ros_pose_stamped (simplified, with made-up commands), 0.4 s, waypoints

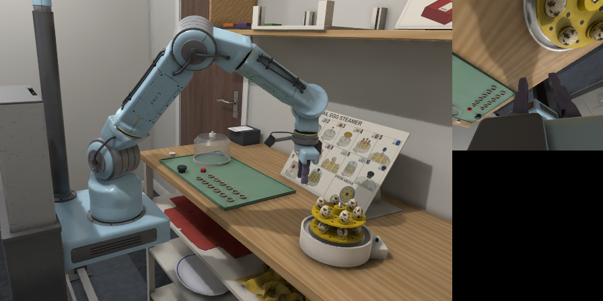R 473 -318 170, 0 0 -100, -52 -86 -1, 32. Base. Camera -208 -975 514, 53 80 -30, 84 -54 4
pose: {position: {x: 0.4733, y: -0.3181, z: 0.1700}, orientation: {x: -0.963, y: 0.269, z: -0.002, w: 0.002}}
gripper: {position: 0.0316}
base: {forward: 0.0000, left: 0.0000, turn_left: 0.000}

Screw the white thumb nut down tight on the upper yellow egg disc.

pose: {position: {x: 0.4670, y: -0.1732, z: 0.1504}, orientation: {x: -0.979, y: 0.202, z: 0.000, w: 0.003}}
base: {forward: 0.0000, left: -0.0003, turn_left: 0.000}
